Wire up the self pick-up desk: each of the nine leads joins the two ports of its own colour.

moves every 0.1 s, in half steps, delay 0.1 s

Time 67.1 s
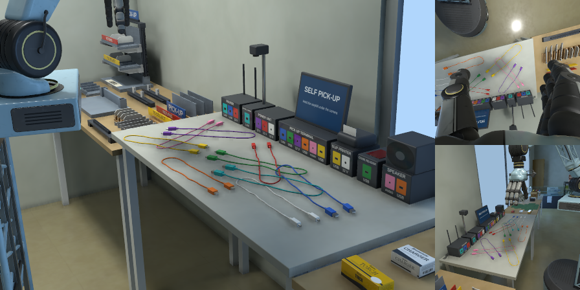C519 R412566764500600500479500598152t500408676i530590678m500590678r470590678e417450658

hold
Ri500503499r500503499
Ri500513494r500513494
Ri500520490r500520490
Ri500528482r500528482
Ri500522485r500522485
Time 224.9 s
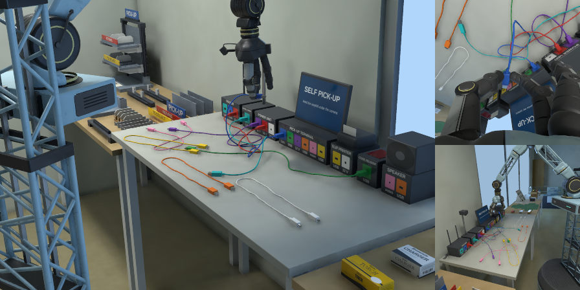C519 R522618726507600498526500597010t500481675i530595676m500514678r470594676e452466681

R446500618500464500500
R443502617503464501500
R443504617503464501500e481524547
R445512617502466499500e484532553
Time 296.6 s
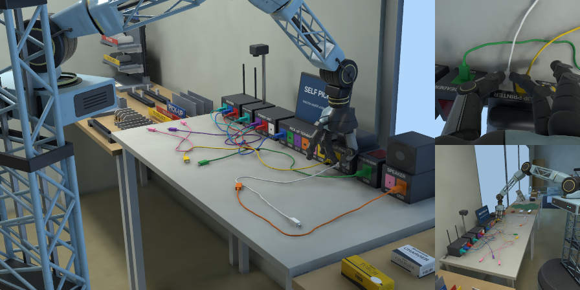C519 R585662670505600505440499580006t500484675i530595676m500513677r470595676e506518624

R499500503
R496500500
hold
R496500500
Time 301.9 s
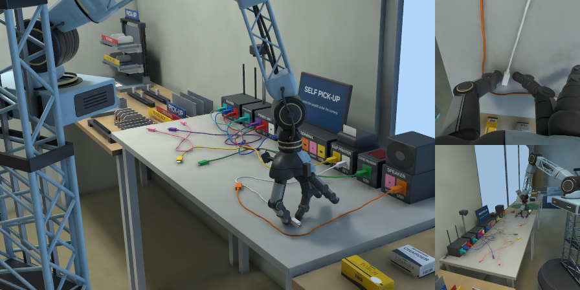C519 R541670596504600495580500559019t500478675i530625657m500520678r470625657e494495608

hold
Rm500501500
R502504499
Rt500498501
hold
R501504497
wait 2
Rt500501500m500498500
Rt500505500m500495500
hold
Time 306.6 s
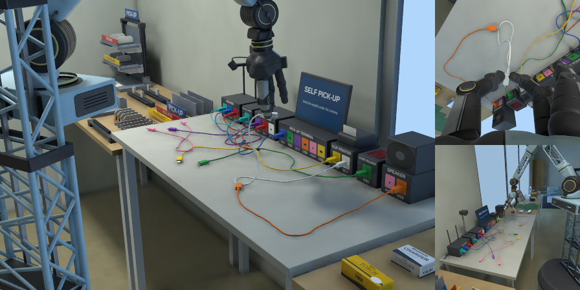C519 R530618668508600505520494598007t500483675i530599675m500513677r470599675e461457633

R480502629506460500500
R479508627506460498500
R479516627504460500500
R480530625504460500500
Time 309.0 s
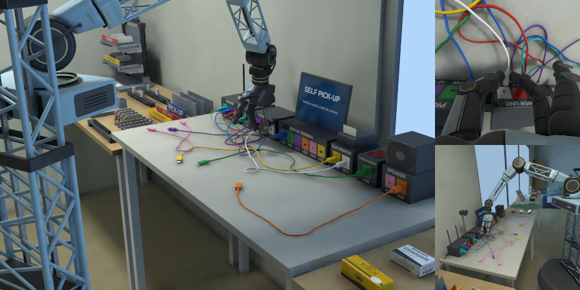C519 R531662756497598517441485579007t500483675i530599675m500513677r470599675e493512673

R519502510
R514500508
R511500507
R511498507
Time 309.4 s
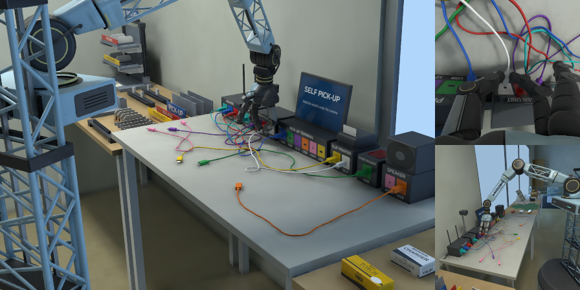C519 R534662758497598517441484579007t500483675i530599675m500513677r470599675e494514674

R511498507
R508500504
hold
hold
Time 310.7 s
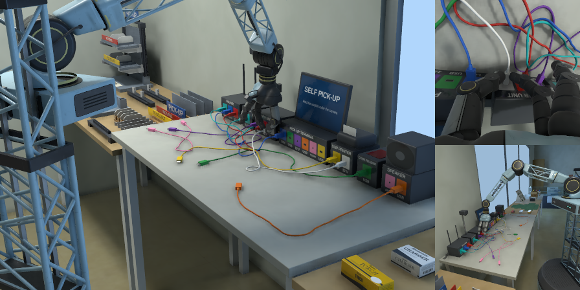C519 R537662759497599517440485579006t500484675i530595676m500513677r470596675e495516675

hold
R514498508
R508498505
R505498502
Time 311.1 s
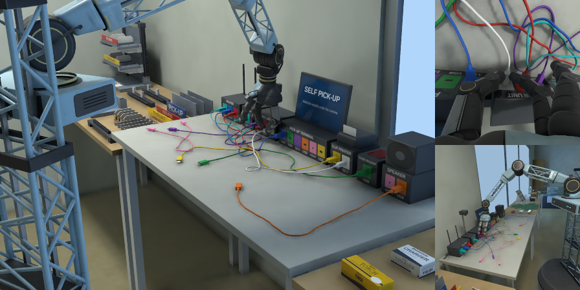C519 R537662760497599517440485579006t500484675i530595676m500513677r470596676e495517674

R500498500
R497498499
R497498497
hold
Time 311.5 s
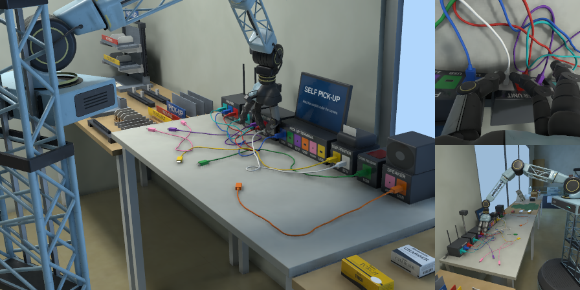C519 R536662759498598517440485579006t500484675i530595676m500513677r470596676e494515674

R497498499
hold
hold
R500500500
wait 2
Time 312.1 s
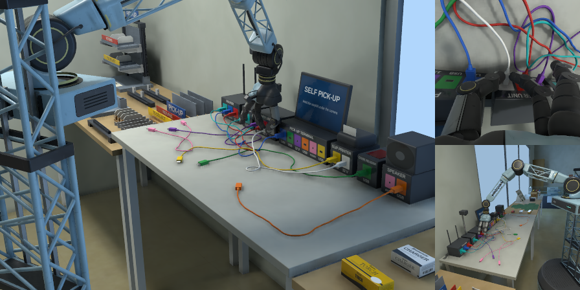C519 R536662759498598517440485579006t500484675i530595676m500513677r470596676e494516674

hold
R497498499t500518492m500472486
Rt500503499m500495498
R496498500t500499500m500501500r500501500
Rr500501500
Rt500500499r500500499
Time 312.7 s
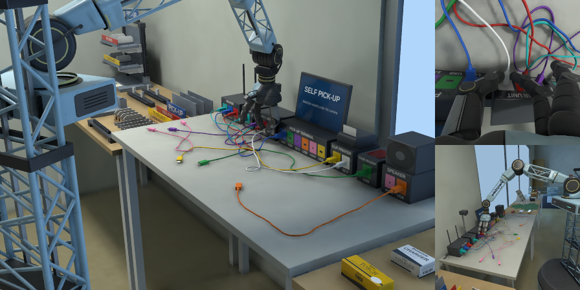C519 R536662759498598517440485579010t500482675i530595676m500515678r470596676e494515674

Rt500500499m500500499r500499500
Rt500497499m500503499
Rt500493500i500513493m500508500r500512494
R500500500t500491501i500517491m500509501r500520489
Rt500495501i500521487m500506501r500520488
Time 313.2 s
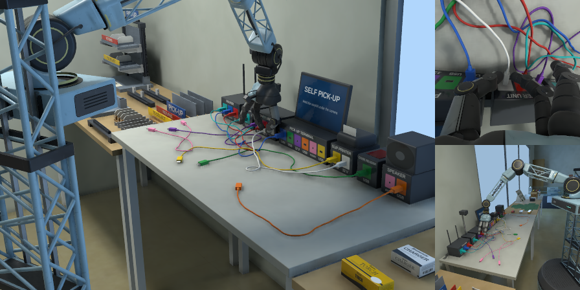C519 R536662759498598517440485579019t500477675i530601674m500519677r470601673e494515675

R497494497t500498501i500516489r500517488
R489476493i500512491r500511491
R475454486500506500500t500501500i500509493r500508494
R455436476498522501500
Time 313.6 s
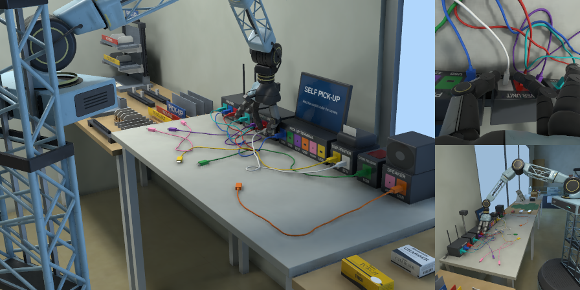C519 R534659758498598517441485579026t500474676i530621660m500523678r470621660e493510673

R434432465496542500500r500502498
R416442459496558500500
R408456453494568500500i500502498
R409472451492574501500r500501499
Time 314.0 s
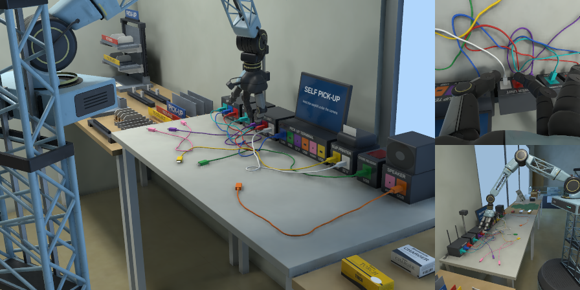C519 R521647751504599516468486594026t500474676i530623658m500523678r470624657e477488678

R410480454492576501500
R411486456493578503500
R413490456493578503500
R415496455493582503500
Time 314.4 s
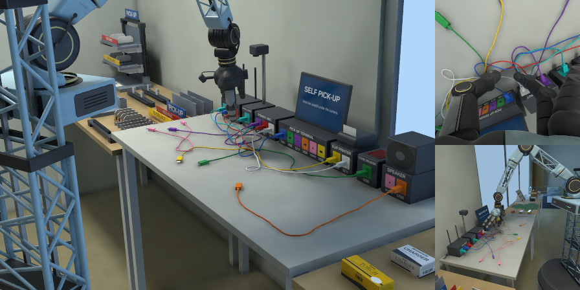C519 R503643742509599508522490597026t500474676i530623659m500523678r470625657e456475689

R410500454493584505500
R405504452493586505500
R404510448494588507500
R400518450494586507500
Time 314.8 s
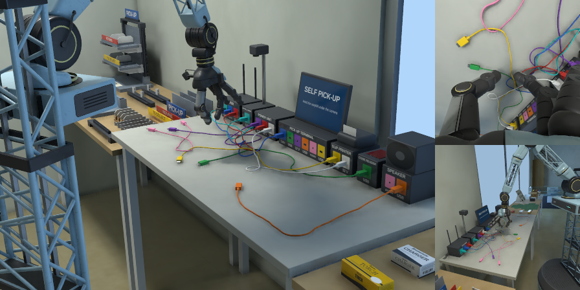C519 R485643732508600500573494568026t500474676i530623659m500523678r470625657e439470698

R399528448496582508500
R410540453496570506500
R427548459498554505500
R452552473498536505500
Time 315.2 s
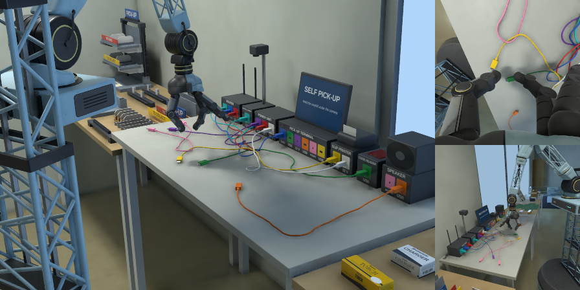C519 R465649722503600495598498520026t500474676i530623659m500523678r470625657e432472704

R475550486499520503500
R492538496501510502500
hold
hold
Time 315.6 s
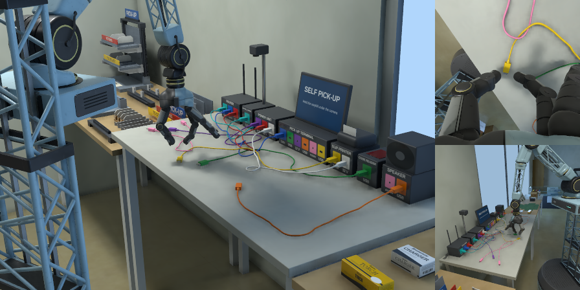C519 R460658719500600494600500507026t500474676i530623659m500523678r470625657e435477707

R502498499
hold
hold
hold
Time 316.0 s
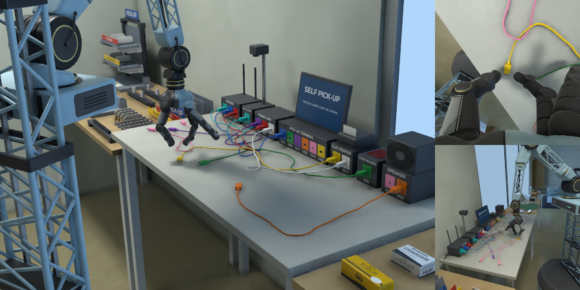C519 R460658720500600495600500507026t500474676i530623659m500523678r470625657e436477707

R502500499
hold
hold
hold
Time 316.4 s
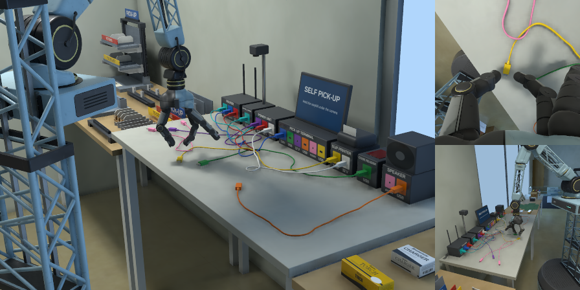C519 R461658719500600495600500507026t500474676i530623659m500523678r470625657e436477707

R502518499499500498500
R504538499
R502552499
R502550499
R500542500
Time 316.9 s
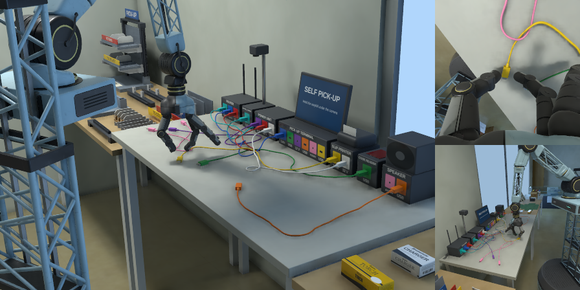C519 R461666719501600494600500506026t500474676i530623659m500523678r470625657e440485712

R500532500
R500518500
hold
Ri500502498m500499500
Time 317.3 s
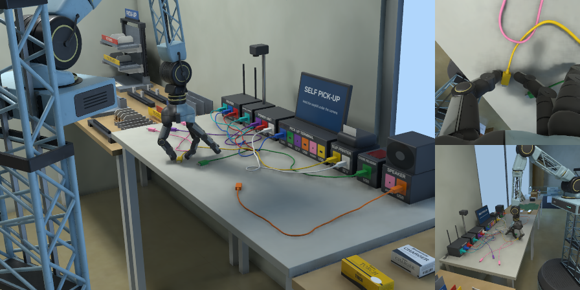C519 R461670720500600494600500507025t500475675i530623659m500523678r470625657e443488713

Rt500504499i500500499m500493498r500497503
Rt500508498i500496503m500487496r500494505
Rt500513496i500494505m500481493r500493506
R502506499t500514496i500493505m500483493r500492506
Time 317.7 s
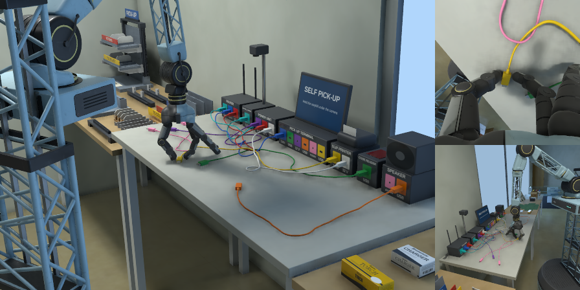C519 R461671719500600494600500507015t500477674i530617664m500516675r470621660e443488713

Rt500514496i500495504m500485494r500492506
Ri500496503m500485494r500492506
R502500499r500492505
R502492499i500499500m500484494r500492505
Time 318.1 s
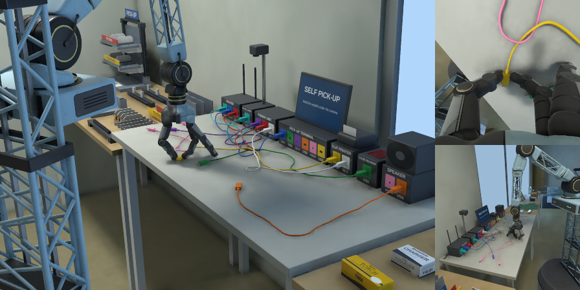C519 R461671719500600494600500507012t500479674i530609670m500515675r470612667e443488713

R502482499m500483493r500492505
R500470500t500513496m500482493r500492505
R500462500t500513495i500495503r500492505
R500454500i500493504r500492504
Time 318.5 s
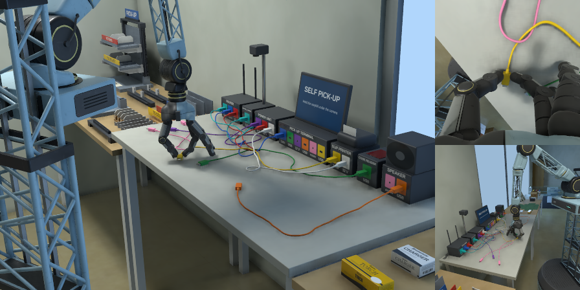C519 R461666720501600494600500506012t500480675i530607670m500515676r470603673e440483711

R500452500
R499456498
R500468500498500501500t500514495i500497501m500481492r500498501
hold
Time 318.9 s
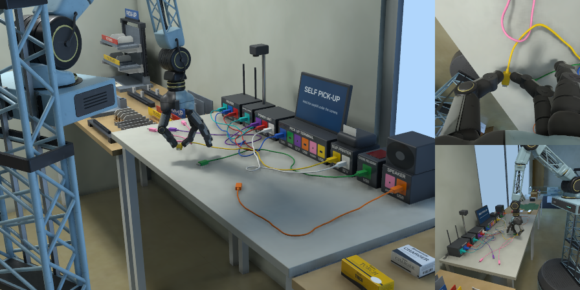C519 R461658719501600494600499507012t500480675i530601674m500515676r470596676e435476707

R501496502i500497501
Ri500496502r500499500
hold
R502496499500498500500
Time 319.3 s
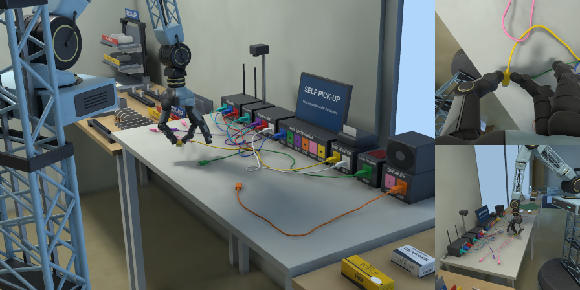C519 R461656719501600494600500507012t500480675i530597676m500515676r470594676e434476707

R517472494500490500500
R536444487500480500500
R558420478500468500500
R575414472500456500500
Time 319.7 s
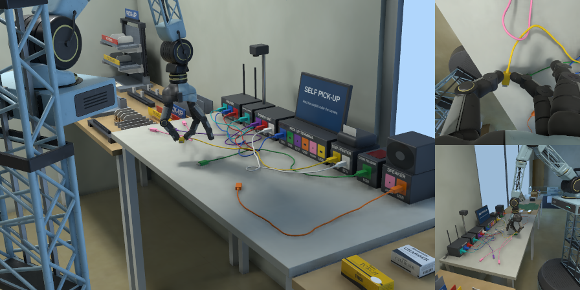C519 R466649718501600494599500516011t500480675i530595676m500515676r470594676e434469700

R589418469500444500500
R594424465500438500500
R597436464498436501500
R597448464498434501500
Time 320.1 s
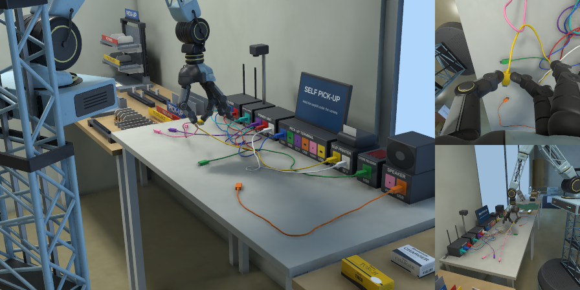C519 R484633711504600495585499553011t500480675i530595676m500515676r470594676e440460683

R599466463500434500500
R599480463500434500500
R599490463500436500500
R600502465500434500500
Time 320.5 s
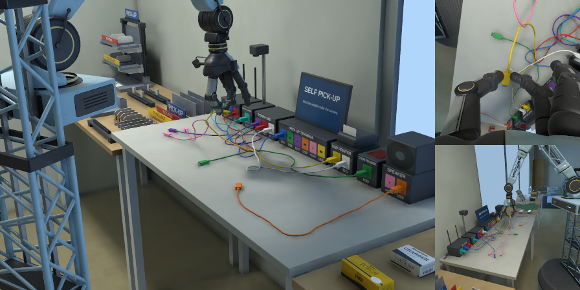C519 R504626704505600497552500586011t500480675i530595676m500515676r470594676e451460669

R602512464500432500500
R607526460500428500500
R609540459502426499500
R605558461501428497500
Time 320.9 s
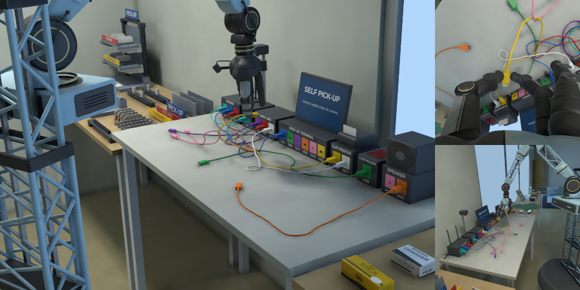C519 R524630696506600499505501600011t500480675i530595676m500515676r470594676e469468656

R600570465501432497500
R591578470499438498500
R589582475500444500500
R582586484502452499500
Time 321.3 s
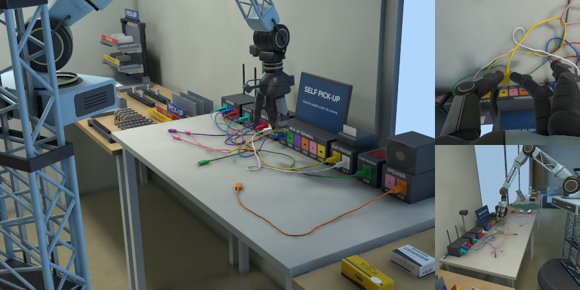C519 R544644689505600501460501591011t500480675i530595676m500515676r470594676e487485645

R574584498501464497500
R561570514501480497500
R550550526
R540528526
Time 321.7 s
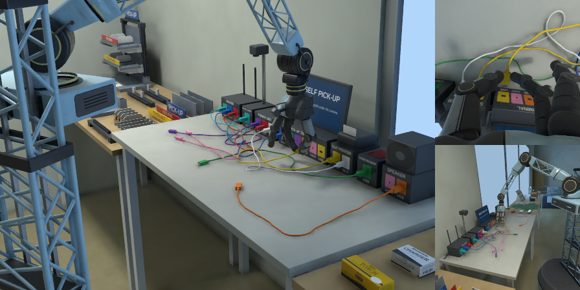C519 R559659689504600503441500580011t500480675i530595677m500515676r470594676e498502643

R529512521
R517502511
hold
R500498500
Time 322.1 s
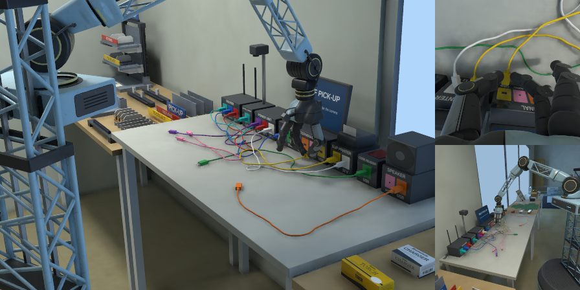C519 R564662692505600503441501580011t500480675i530595677m500515676r470594676e500506645

hold
hold
R500500500
R503500501
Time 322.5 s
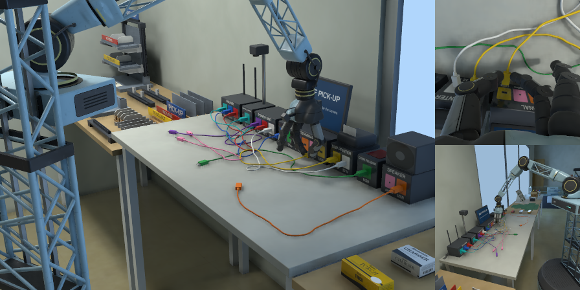C519 R564662692505600503441501581011t500480675i530595677m500515676r470594676e500506645

R507500508
R514500514
R516502515
R518502513
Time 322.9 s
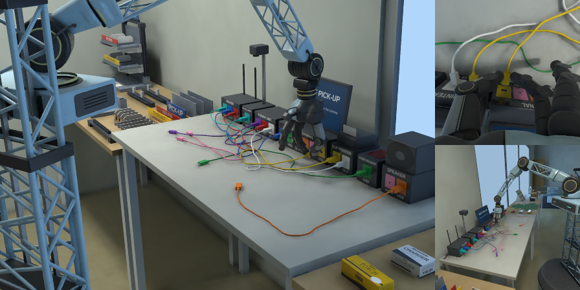C519 R567662694505600503441501581011t500480675i530595677m500515676r470594676e500508646

R514500510
R511500507
R508500505
R508500504
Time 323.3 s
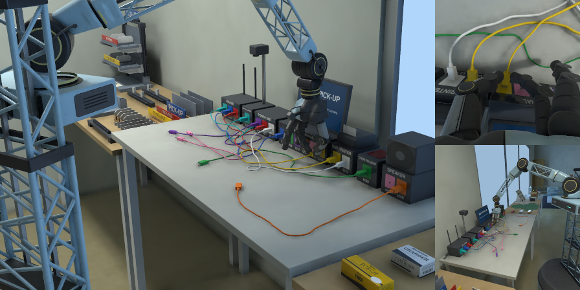C519 R569662696505600503441501581011t500480675i530595677m500515676r470594676e501510646

hold
hold
R503498503
R506498504t500521490i500502499m500469484r500502499
Rt500529485m500459475
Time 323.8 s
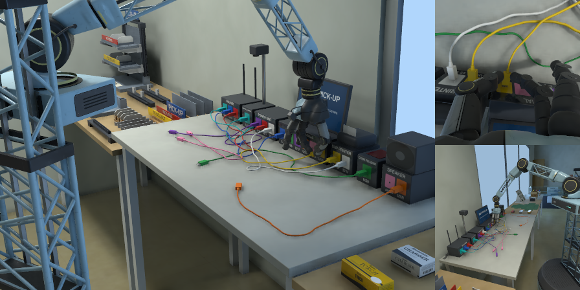C519 R569662696505600503441501581011t500480675i530595676m500515676r470594676e501510646

R508500505i500501499m500458475r500501500
R511500507t500530485i500499500m500458474
R514500510r500499501
R516500509
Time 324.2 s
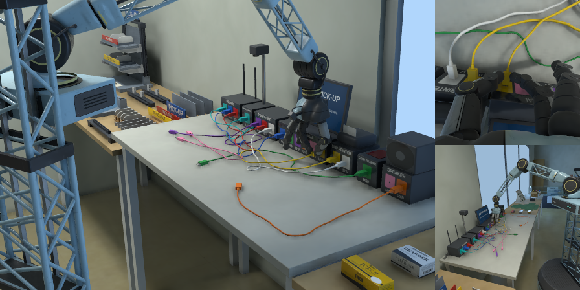C519 R570662696505600503441501581010t500481675i530595676m500514676r470596676e501511647

R514500510t500529485
R515500511
R515500511
R514500510
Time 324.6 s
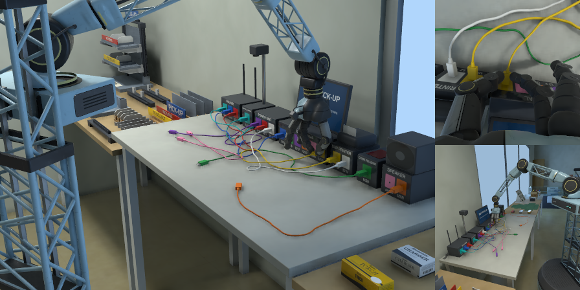C519 R571662697505600503440501580010t500481675i530595676m500515676r470596676e502511647

R512500508
R511500507
R508502505
R506502504
hold
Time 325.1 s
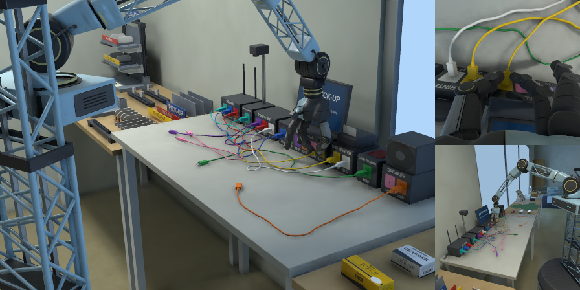C519 R571662697505600503440501580010t500481675i530595676m500514676r470595676e502511647

hold
R501500502
R496500500
R495500498
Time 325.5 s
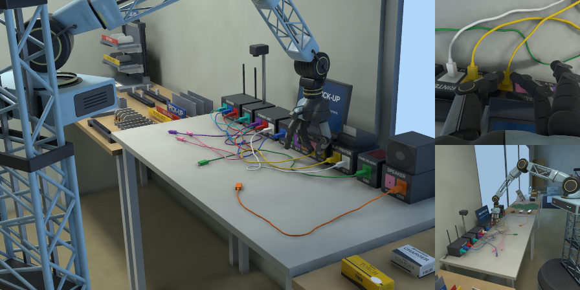C519 R571662697505600503440501580010t500481675i530595676m500514676r470595676e501510647

R496500500500500500500
hold
hold
R500500500500500500500
hold
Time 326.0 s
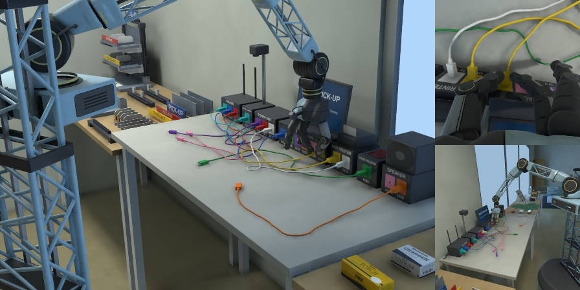C519 R570662697506600503440501580010t500481675i530595676m500514676r470595676e501510647

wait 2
Rt500518492m500473487
R497500499t500503499m500495499
R496500500t500499500m500500501
Rm500500499
Rt500500499m500500499
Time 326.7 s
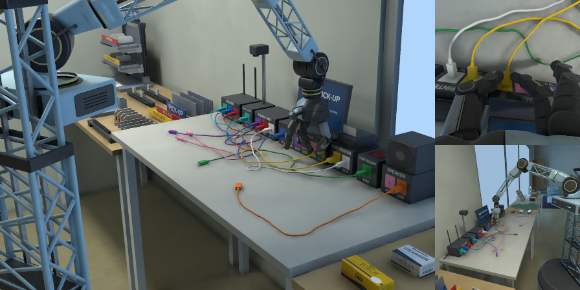C519 R570662697506600503440501580013t500479675i530595676m500516677r470595676e501510647

Rt500500499m500501499
Rt500498500m500502500
R499500498t500498500m500503500
Rt500498500
Ri500504498r500504498
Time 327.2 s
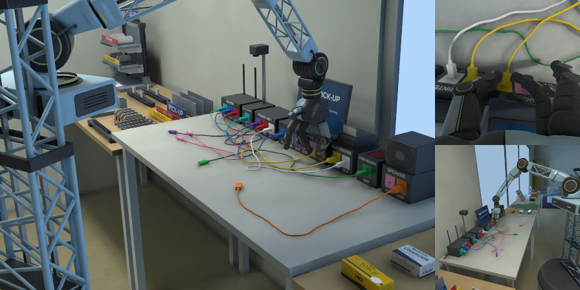C519 R570662696506600503440501580019t500477675i530595676m500519676r470595676e501510647

R497492499i500515492m500502501r500516491
R489476493t500498500i500517491m500503501r500522487
R475454484500496500500t500498501i500516490m500503501r500521486
R456436474500488500500i500515489m500503501r500514489
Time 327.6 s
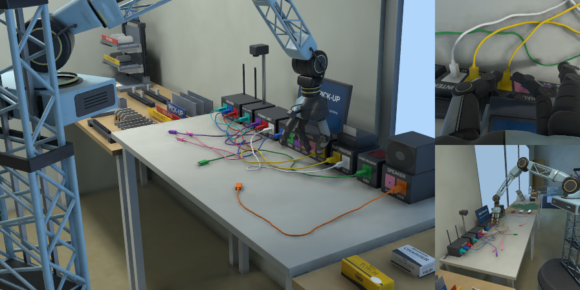C519 R568658695506600503440501580023t500475675i530611668m500521677r470615665e499505645

R440430460500480500500i500513490r500509493
R422440446501470502500r500506495
R409454434499462503500i500505496
R404468427499456503500
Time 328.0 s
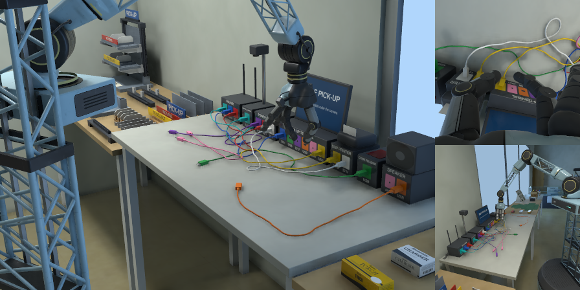C519 R553646685505600504426501567025t500474676i530624658m500523678r470624658e491488635

R402480428499452503500
R400490426499448503500
R399498425501448502500
R399506425501450502500
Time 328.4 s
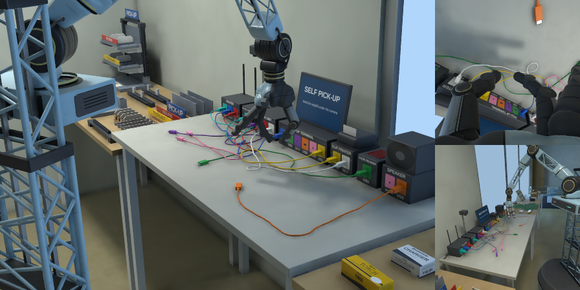C519 R533643670504600505407501537025t500474676i530624657m500523678r470624657e484478622

R402514426499452503500
R405524429499456503500
R412534435499462503500
R428546446499470503500
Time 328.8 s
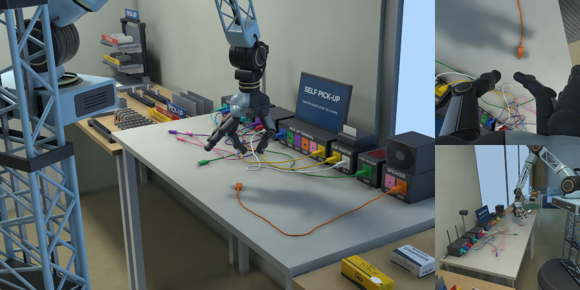C519 R514647656501600506400501507025t500474676i530624657m500523678r470624657e480474614

R450552463499478503500
R473554480499488503500
R488544492501494502500
R497524497500498500500
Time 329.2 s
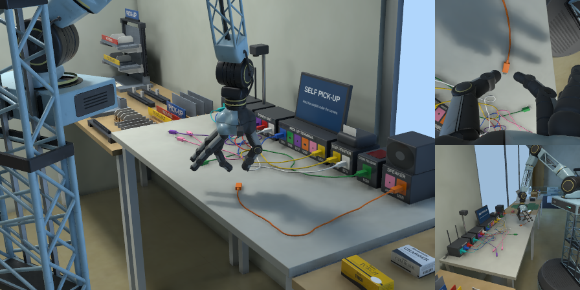C519 R507657651499600506400500495025t500474676i530624657m500523678r470624657e484479616

hold
hold
hold
R503518503
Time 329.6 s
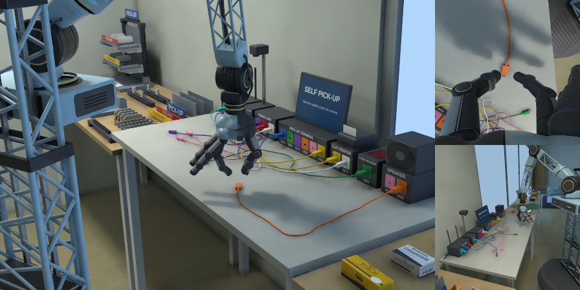C519 R507658651500600506400500495025t500474676i530624657m500523678r470624657e485479617

R505538507
R503550507500502500500
R503550503
R500542500
